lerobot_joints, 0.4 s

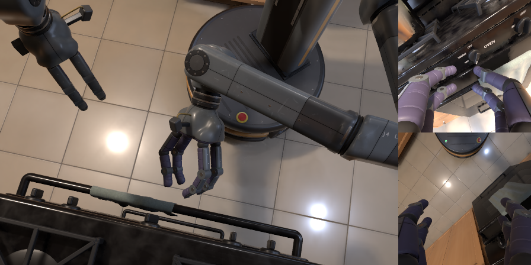R joints 93 24 -85 78 -89 97 144, 621 11 947, 0 0 -100, 0 100 0, 151, tips 22 -87 176, 22 87 176, -22 87 176, -22 -87 176. L joints 77 74 -92 137 -164 100 -17, 547 346 866, 67 58 -46, 38 -80 -46, 35, tips 22 27 176, 22 -27 176, -22 -27 176, -22 28 176. Torso joints 530. Camera 575 451 1666, -14 -22 -96, -84 54 0
{"right_j1.pos": 93.0, "right_j2.pos": 24.5, "right_j3.pos": -84.8, "right_j4.pos": 78.3, "right_j5.pos": -88.6, "right_j6.pos": 96.9, "right_j7.pos": 144.0, "right_grip.pos": 100, "right_thumb_x.pos": 22.1, "right_thumb_y.pos": -87.4, "right_thumb_z.pos": 176.0, "right_index_x.pos": 22.1, "right_index_y.pos": 87.2, "right_index_z.pos": 176.1, "right_middle_x.pos": -22.1, "right_middle_y.pos": 87.2, "right_middle_z.pos": 176.1, "right_ring_x.pos": -22.1, "right_ring_y.pos": -87.2, "right_ring_z.pos": 176.1, "left_j1.pos": 76.7, "left_j2.pos": 74.0, "left_j3.pos": -92.1, "left_j4.pos": 137.4, "left_j5.pos": -163.8, "left_j6.pos": 100.1, "left_j7.pos": -17.2, "left_grip.pos": 23, "left_thumb_x.pos": 22.1, "left_thumb_y.pos": 27.5, "left_thumb_z.pos": 176.1, "left_index_x.pos": 22.1, "left_index_y.pos": -27.1, "left_index_z.pos": 176.2, "left_middle_x.pos": -22.1, "left_middle_y.pos": -27.1, "left_middle_z.pos": 176.2, "left_ring_x.pos": -22.1, "left_ring_y.pos": 27.7, "left_ring_z.pos": 176.1, "t1.pos": 530.2}

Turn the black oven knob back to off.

{"right_j1.pos": 92.8, "right_j2.pos": 24.5, "right_j3.pos": -84.8, "right_j4.pos": 78.2, "right_j5.pos": -88.7, "right_j6.pos": 96.8, "right_j7.pos": 143.9, "right_grip.pos": 100, "right_thumb_x.pos": 22.1, "right_thumb_y.pos": -87.4, "right_thumb_z.pos": 176.0, "right_index_x.pos": 22.1, "right_index_y.pos": 87.2, "right_index_z.pos": 176.1, "right_middle_x.pos": -22.1, "right_middle_y.pos": 87.2, "right_middle_z.pos": 176.1, "right_ring_x.pos": -22.1, "right_ring_y.pos": -87.2, "right_ring_z.pos": 176.1, "left_j1.pos": 92.8, "left_j2.pos": 67.5, "left_j3.pos": -111.7, "left_j4.pos": 134.6, "left_j5.pos": -163.7, "left_j6.pos": 101.5, "left_j7.pos": -9.2, "left_grip.pos": 23, "left_thumb_x.pos": 22.1, "left_thumb_y.pos": 28.0, "left_thumb_z.pos": 176.7, "left_index_x.pos": 22.1, "left_index_y.pos": -27.4, "left_index_z.pos": 176.3, "left_middle_x.pos": -22.1, "left_middle_y.pos": -27.4, "left_middle_z.pos": 176.3, "left_ring_x.pos": -22.1, "left_ring_y.pos": 27.3, "left_ring_z.pos": 176.3, "t1.pos": 531.9}
